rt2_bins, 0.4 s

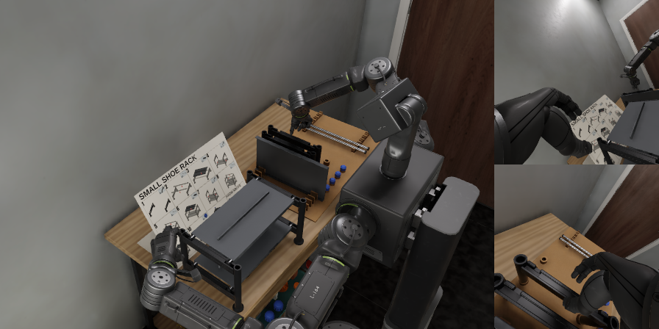R 558 -379 192, 17 17 -97, 2 -99 -17, 32, tips 12 17 104, 20 62 105, 6 62 105, -8 34 55, -18 33 50. L 416 418 398, 21 -63 -75, -67 47 -58, 41, tips 9 -5 104, 18 -59 105, 3 -59 105, -8 -34 56, -18 -33 50. Base. Camera -205 983 1407, 44 -60 -67, -81 -59 0

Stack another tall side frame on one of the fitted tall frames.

0 128 128 122 129 129 128 153 128 128 128 128 128 128 128 128 128 128 128 128 128 128 128 128 128 128 128 128 128 125 128 128 128 128 128 128 128 128 128 128 128 128 128 128 128 128 128 128
